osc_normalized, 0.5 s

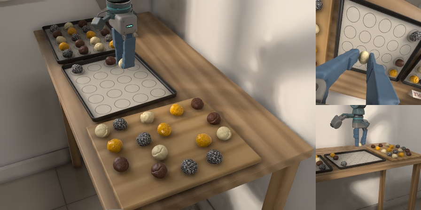R 616 227 88, 0 -1 -100, -7 100 -1, 25. Camera 353 -584 555, 34 73 -59, 91 -42 0

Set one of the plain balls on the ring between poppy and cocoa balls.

[-0.251, 0.714, -0.057, 0.000, 0.000, 0.000, 0.51]
